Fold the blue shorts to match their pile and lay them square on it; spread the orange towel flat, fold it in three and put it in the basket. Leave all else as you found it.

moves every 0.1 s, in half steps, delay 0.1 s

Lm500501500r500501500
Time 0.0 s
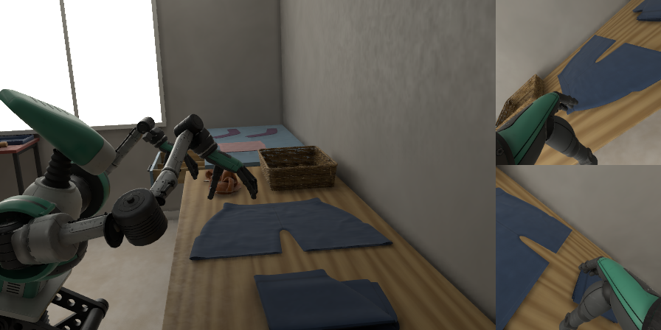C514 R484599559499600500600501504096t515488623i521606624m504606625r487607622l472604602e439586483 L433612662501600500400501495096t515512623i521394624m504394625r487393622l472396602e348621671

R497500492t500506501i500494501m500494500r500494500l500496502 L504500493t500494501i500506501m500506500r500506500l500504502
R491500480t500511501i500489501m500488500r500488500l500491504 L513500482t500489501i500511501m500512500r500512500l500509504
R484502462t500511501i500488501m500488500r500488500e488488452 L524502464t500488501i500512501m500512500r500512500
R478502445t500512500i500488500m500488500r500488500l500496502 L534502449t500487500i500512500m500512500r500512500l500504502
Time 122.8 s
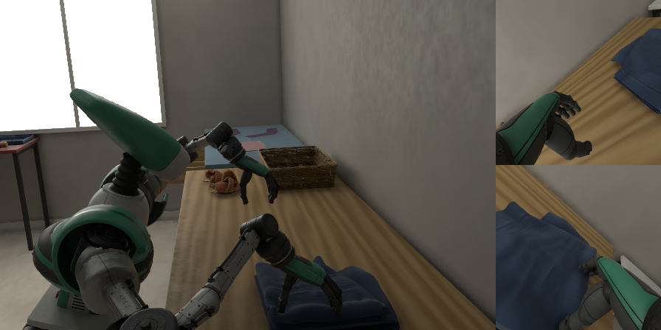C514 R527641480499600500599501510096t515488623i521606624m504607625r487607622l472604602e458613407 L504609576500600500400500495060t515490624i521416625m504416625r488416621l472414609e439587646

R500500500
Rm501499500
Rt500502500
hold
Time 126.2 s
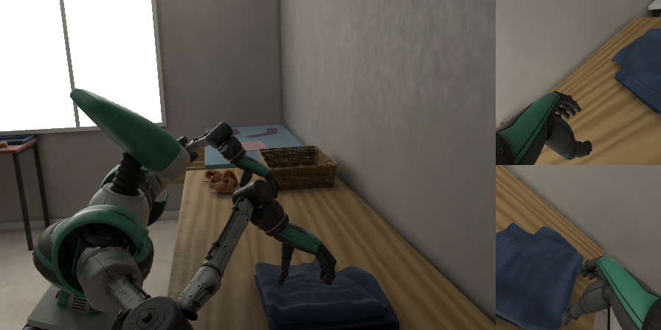C514 R523619479500600500600500509072t516503626i521589626m504591625r488592622l472595607e462607409 L504609576500600500400500495060t515490624i521416625m504416625r488416621l472414609e439587646

R479440493500504500500t499504498i500496500m500495500r500495500l500492502
R482446493t499499500i500498500r500496500e506476503
R484458496t500512500i500492499m500496499r500498500
R489470497t500504500i500499500m500499500
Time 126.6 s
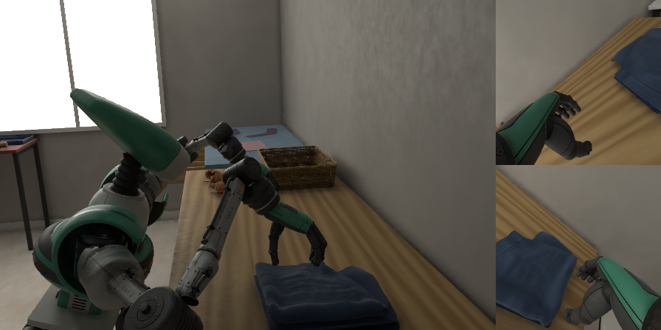C514 R519608477501600500600499507062t515506625i521583625m504585625r488585622l472587609e463603409 L504609576500600500400500495060t515490624i521416625m504416625r488416621l472414609e439587646

R494482497t500501499
R499494499t500498499
hold
hold
hold
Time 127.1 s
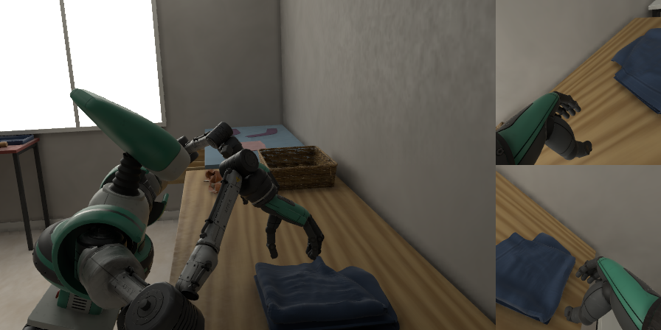C514 R519606477500600500600500507060t515509624i521584626m504585625r488585622l472587609e463602410 L504610576500600500400500495060t515490624i521416625m504416625r488416621l472414609e439587646

hold
B500502500
B499506500
B498510500
B497515500
B496519500
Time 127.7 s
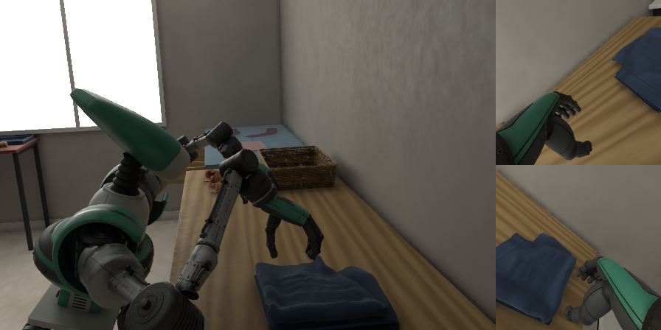C514 R518606479500600500600500507060t515509624i521584626m504585625r488585622l472587609e463602412 L503610578500600500400500495060t515490624i521416625m504416625r488416621l472414609e438587648

R499498501 B495524500
B494527501
B494531501
B493535500
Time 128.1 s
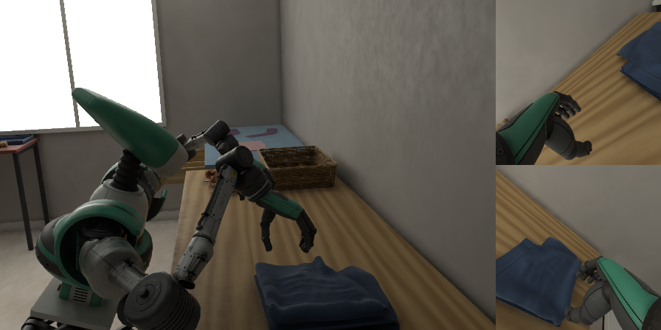C514 R516606488500600500600500508060t515509624i521584626m504585625r488585622l472587609e461602421 L501609587500600500400500495060t515490624i521416625m504416625r488416621l472414609e436587658

B492539500
B491543500
B491546501
B490549500
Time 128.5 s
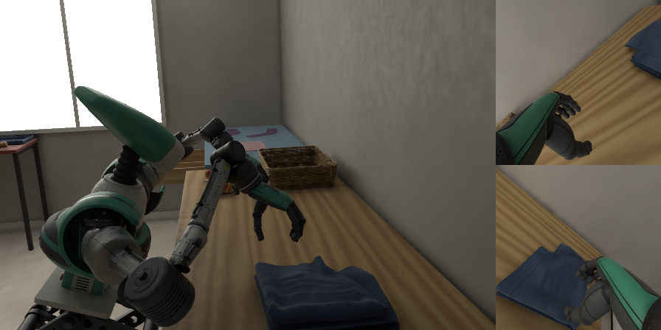C514 R511606506500600500600500508060t515509624i521584626m504585625r488585622l472587609e455602441 L496609605500600500400500495060t515490624i521416625m504416625r488416621l472414609e430587678

B489552500
B489555500
B488557501
B488559501
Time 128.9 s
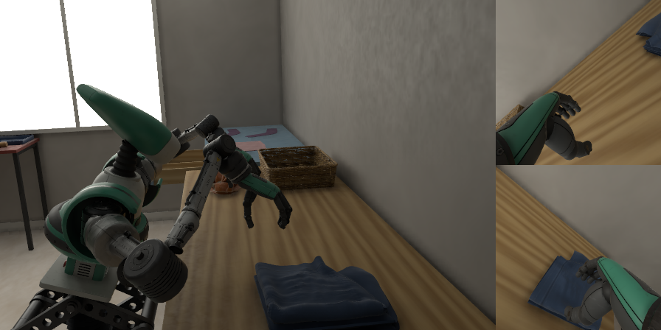C514 R506606525500600500600500508060t515509624i521584626m504585625r488585622l472587609e451602457 L490609624500600500400500494060t515490624i521416625m504416625r488416621l472414609e425587694

B487562501
B487564500
B487565500
B487566501
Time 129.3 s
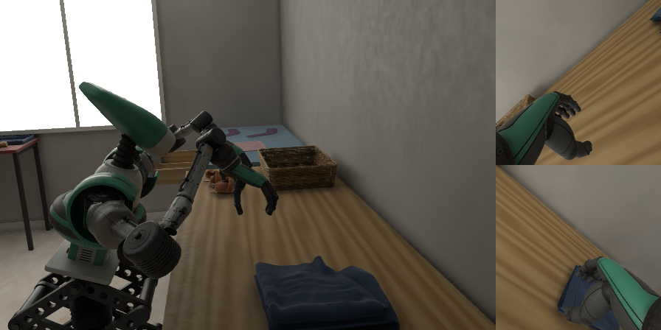C514 R499606550500600500600500508060t515509624i521584626m504585625r488585622l472587609e444602482 L483610649500600500400500494060t515490624i521416625m504416625r488416621l472414609e418587719

B487567501
B486568501
B486568500
B486568501
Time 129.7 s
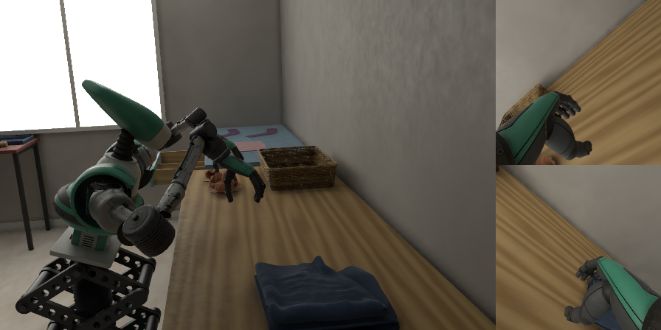C514 R491606577500600500600500508060t515509624i521584626m504585625r488585622l472587609e437602509 L476610676500600500400500494060t515490624i521416625m504416625r488416621l472414609e410587746

B486567500
B486567501
B487567500
B487566501
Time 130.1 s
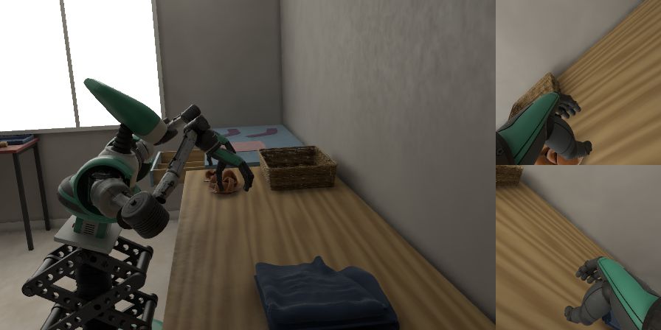C514 R483606608500600500600500508060t515509624i521584626m504585625r488585622l472587609e427602544 L467610707500600500400500494060t515490624i521416625m504416625r488416621l472414609e400587780

B487564500
B487562501
B488560501
B488558501
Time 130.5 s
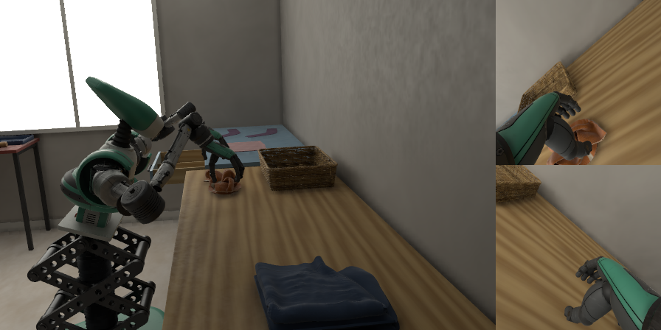C514 R475606635500600500600500508060t515509624i521584626m504585625r488585622l472587609e420602569 L459609733500600500400500494060t515490624i521416625m504416625r488416621l472414609e393587806

B489556500
B489554500
B490550500
B490547501
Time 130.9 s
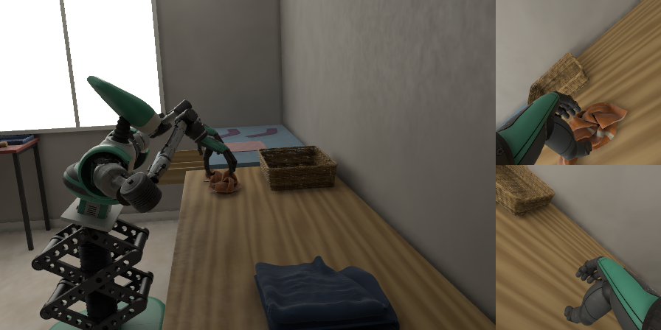C514 R470606655500600500600500509060t515509624i521584626m504585625r488585622l472587609e415602586 L454610754500600500400500494060t515490624i521416625m504416625r488416621l472414609e388587823

B491544501
B492541500
B493537500
B493533500
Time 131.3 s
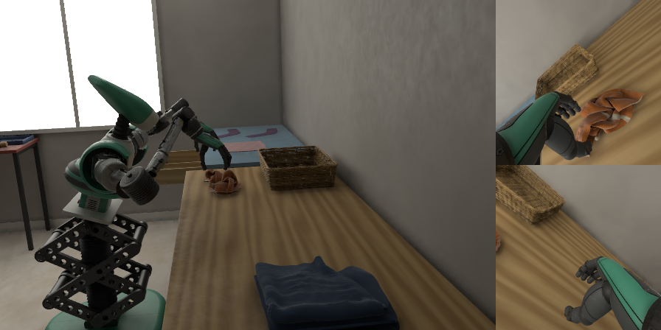C514 R464606675500600500600500509060t515509624i521584626m504585625r488585622l472587609e409602608 L448610774500600500400500494060t515490624i521416625m504416625r488416621l472414609e382587845

B494529501
B495525500
B496521500
B496516500
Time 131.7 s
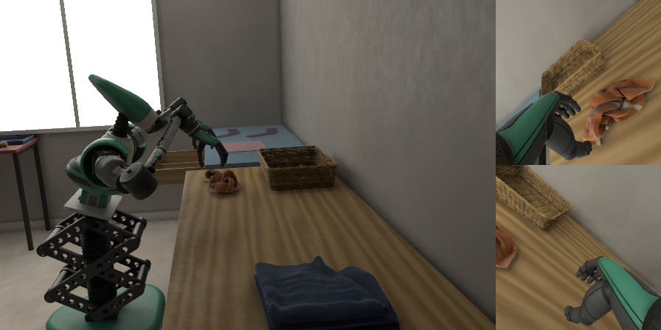C514 R461606686500600500600500509060t515509624i521584626m504585625r488585622l472587609e406602619 L444609785500600500400500493060t515490624i521416625m504416625r488416621l472414609e378587855

B497512500
B498508500
hold
hold
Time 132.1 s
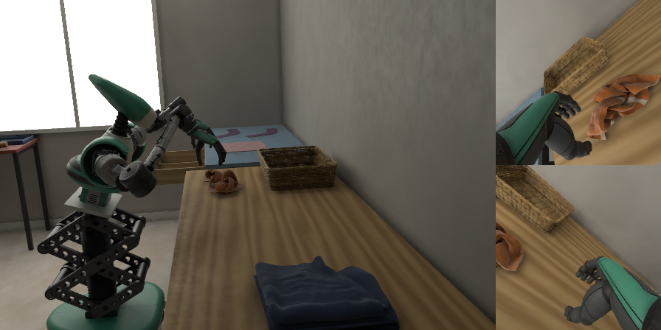C514 R459606691500600500600500509060t515509624i521584626m504585625r488585622l472587609e405602622 L443609790500600500400500493060t515490624i521416625m504416625r488416621l472414609e377587859

hold
hold
hold
hold
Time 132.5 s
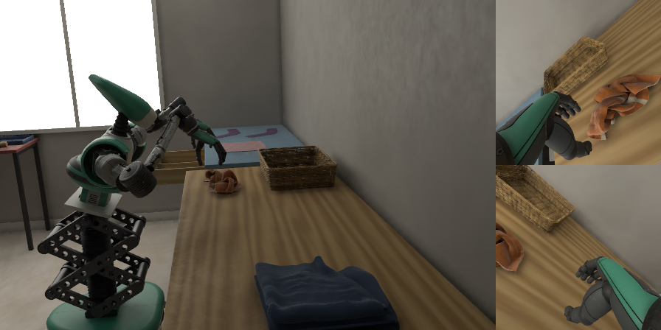C514 R459606690500600500600500509060t515509624i521584626m504585625r488585622l472587609e405602622 L443610789500600500400500493060t515490624i521416625m504416625r488416621l472414609e377587859

R499502504501496499500t500506501i500495500m500495500r500495500l500494500
R497504509503490494500i500490500m500489500r500490500
R497508514504484490500t500505500i500495500r500494500l500494500
R497512520507480487500t500504500i500495500r500495500l500494500
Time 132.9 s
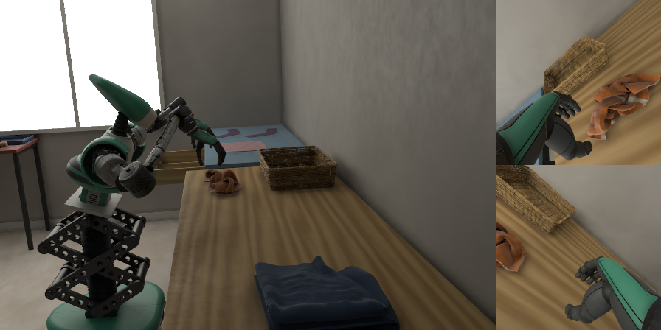C514 R459607692503600501599497513048t515514625i521577626m504577625r488578622l472581609e403603621 L443610789500600500400500493060t515490624i521416625m504416625r488416621l472414609e377587859

R497518523508476486500t500503500r500497500
R496522524510474484500t500504500
R496524524511472483500t500502500i500498500m500499500
R496526524511472483500t500510498i500494499m500497499
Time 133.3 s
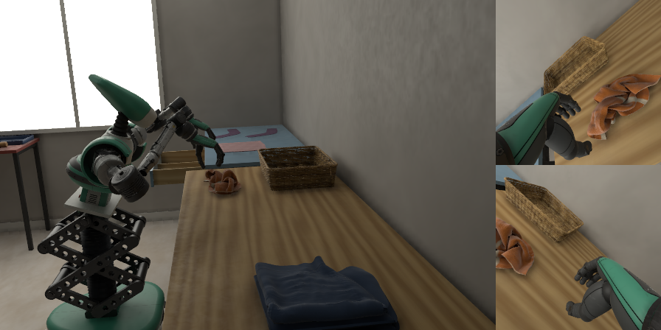C514 R459610697512599508594486529040t515518625i521574626m504574625r488574622l472576609e396606616 L443610789500600500400500493060t515490624i521416625m504416625r488416621l472414609e377587859

R497530525508472483500t500502500i500499500m500499500
R497530525508472483500i500502500m500501500
R497532525511472483500
R497534525511472483500
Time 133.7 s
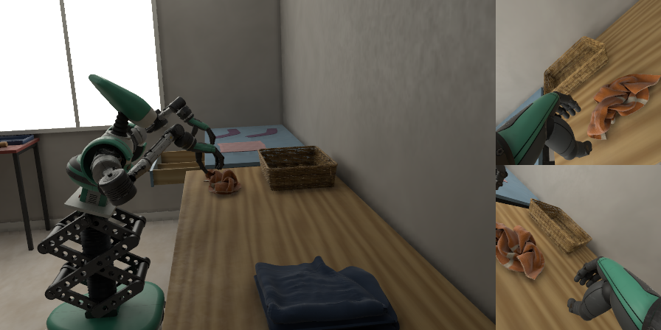C514 R459616703522596518584472546036t515521624i521573625m504573625r488574622l472576609e387606612 L443610789500600500400500493060t515490624i521416625m504416625r488416621l472414609e377587859

R497536525510472484500
R497538525510474484500
R497540525510472484500
R496540527511472483500
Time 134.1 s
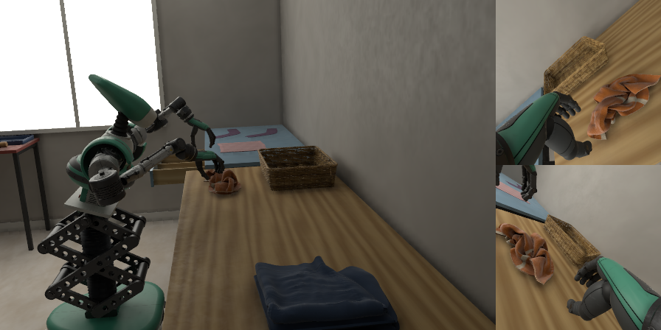C514 R458624708528591529570460559038t515521625i521573625m504573625r488574622l472576609e381605610 L443610789500600500400500493060t515490624i521416625m504416625r488416621l472414609e377587859

R496540527511472483500
R497542525510472484500
R497544525511472486500
R496548527514472489500
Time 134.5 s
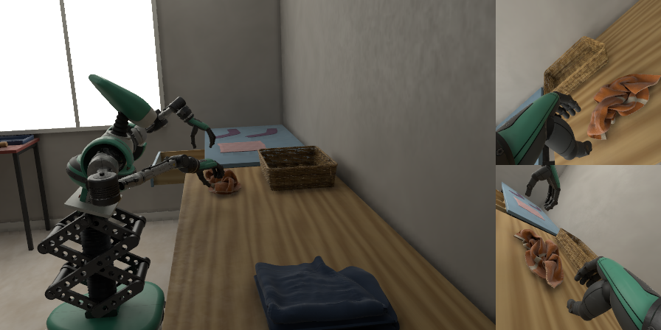C514 R458632714531585542552448568038t515521625i521573625m504573625r488574622l472576609e381607610 L443609789500600500400500493060t515490624i521416625m504416625r488416621l472414609e377587859

R497548523515474490500
R499544521514476491500
R500534517510482493500
R499524513508486494500e509530508
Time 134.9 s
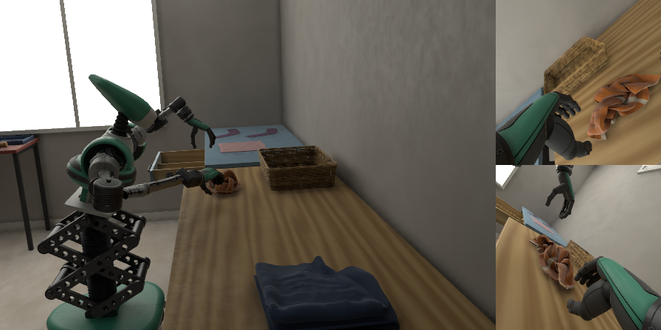C514 R458641719528579555536438570038t515521625i521573625m504573625r488574622l472576609e383615612 L443610789500600500400500493060t515490624i521416625m504416625r488416621l472414609e377587859

R499512507
hold
hold
hold
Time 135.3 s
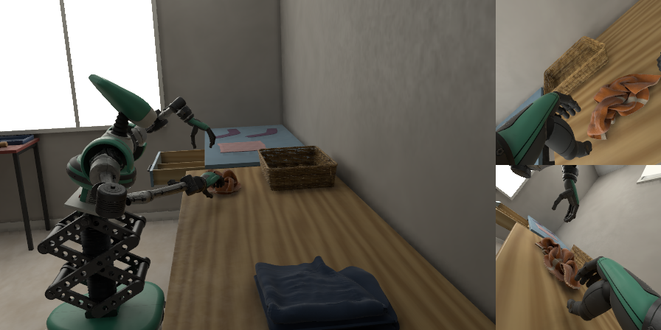C514 R458644721527577558532436569038t515521625i521573625m504573625r488574622l472576609e383617613 L443609789500600500400500493060t515490624i521416625m504416625r488416621l472414609e377587859

R501502504
R504502510
R509504517
R511504523
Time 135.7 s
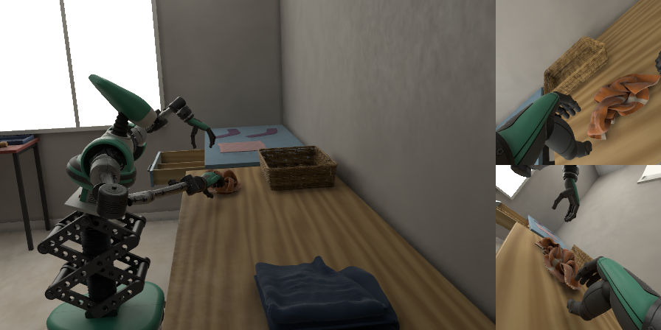C514 R459644722527577558532436570038t515521625i521573625m504573625r488574622l472576609e385618614 L443609789500600500400500493060t515490624i521416625m504416625r488416621l472414609e377587859

R513504527
R513506530
R512506528
R512504525499500499500
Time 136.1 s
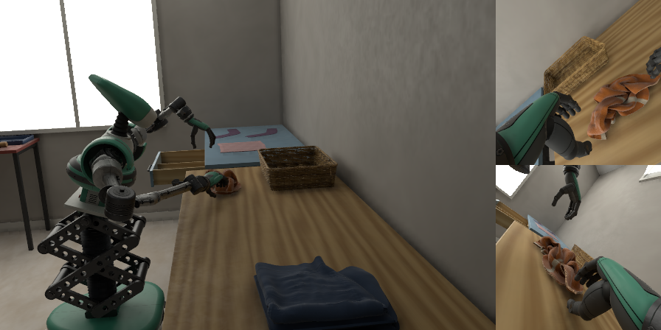C514 R461646727527577559532436570038t515521625i521573625m504573625r488574622l472576609e390621616 L443610789500600500400500493060t515490624i521416625m504416625r488416621l472414609e377587859

R509504520
R506502514
R503500506
R501500501
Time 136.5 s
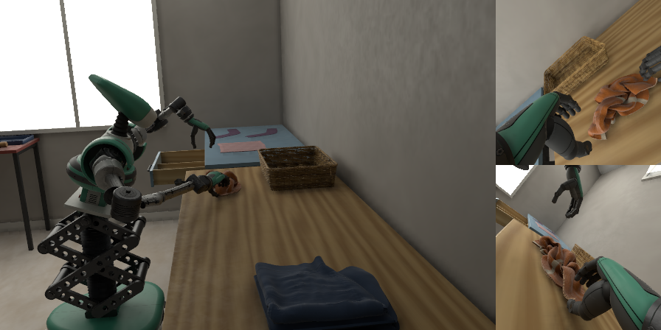C514 R463646731527577558532436570038t515521625i521573625m504573625r488574622l472576609e394622619 L443610789500600500400500493060t515490624i521416625m504416625r488416621l472414609e377587859

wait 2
Rt500503500i500497500m500498500r500497500l500496500
Rt500505500i500495500m500495500r500495500l500494500
Rt500505500i500495500r500495500
Rt500505500i500495500m500495500r500495500l501495500
